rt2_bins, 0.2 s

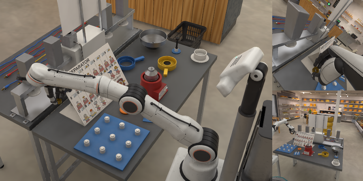R 806 -48 980, 1 -1 -100, 10 -99 1, 23, tips 22 42 176, 33 85 178, 9 88 178, -14 61 80, -31 59 73. Base. Camera -19 950 2086, 29 -71 -65, -93 -38 0

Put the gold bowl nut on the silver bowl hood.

0 118 114 160 128 127 146 240 128 128 128 128 128 128 128 128 128 128 128 128 128 128 128 128 128 128
